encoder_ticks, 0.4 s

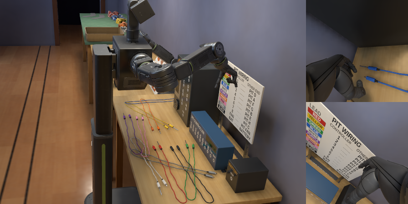R joints 15 100 6 122 -90 71 -146, 436 -365 435, 0 0 -100, 100 0 0, 61, tips 13 -11 103, 13 89 104, 5 36 63, -8 33 56, -18 33 50. L joints 77 68 -114 76 113 -25 -46, 521 447 79, 0 17 -98, -81 57 11, 13, tips 14 -22 91, 14 -57 92, 5 -36 62, -8 -34 55, -18 -33 50. Torso joints 837. Base. Camera -259 -1666 994, 23 88 -42, 97 -23 5
2224,3191,2112,3435,1023,2857,391,61,13,-11,103,13,89,104,5,36,63,-8,33,56,-18,33,50,2929,2818,754,2912,3336,1768,1529,13,14,-22,91,14,-57,92,5,-36,62,-8,-34,55,-18,-33,50,837,0,0,2048

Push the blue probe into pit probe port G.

2250,3178,2098,3438,1018,2871,390,61,13,-10,103,13,89,104,5,36,63,-9,33,56,-18,33,50,2935,2823,749,2922,3327,1771,1538,13,14,-21,91,14,-57,92,5,-36,62,-8,-34,56,-18,-33,50,837,24,16,2038
